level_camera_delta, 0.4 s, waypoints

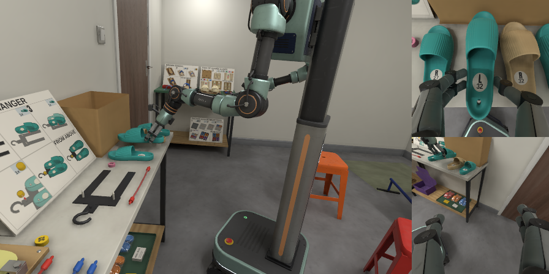R 178 287 1448, -83 49 -27, -40 -20 89, 126, tips 0 -75 146, 12 74 147, -12 74 147. L -219 371 978, -52 86 3, 7 0 100, 43, tips 0 30 144, 12 -31 147, -12 -30 145. Base. Camera 430, 2 34 94, 100 -7 0

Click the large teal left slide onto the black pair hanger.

R500500500500500500500 L511459476500519500482t500479493i500521494m500511498 B500500500
